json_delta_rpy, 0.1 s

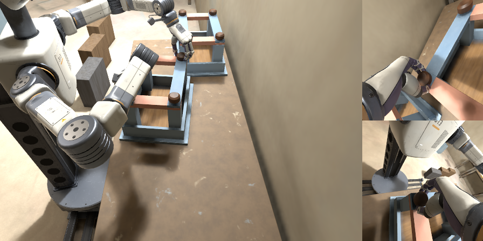R 347 -167 216, 0 0 -100, -60 80 0, 38, tips 13 21 124, 24 74 125, 6 74 125, -10 40 63, -21 39 57. L 612 49 216, 0 0 -100, -63 78 0, 37, tips 17 -22 124, 24 -74 125, 5 -74 125, -10 -40 63, -21 -39 57. Camera 380 -898 821, 16 67 -73, 97 -24 -1

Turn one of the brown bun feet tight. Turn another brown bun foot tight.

{"right": {"rotation": {"roll": -0.1, "pitch": 0.0, "yaw": -6.8}, "grip": 0.23, "thumb": {"thumb_x": 1.0, "thumb_y": 1.1, "thumb_z": 0.0}, "little": {"little_x": 0.4, "little_y": 0.2, "little_z": -1.2}}, "left": {"position": {"x": 0.2, "y": 0.6, "z": -0.2}, "rotation": {"roll": 0.1, "pitch": 0.0, "yaw": -6.5}, "grip": 0.23}}
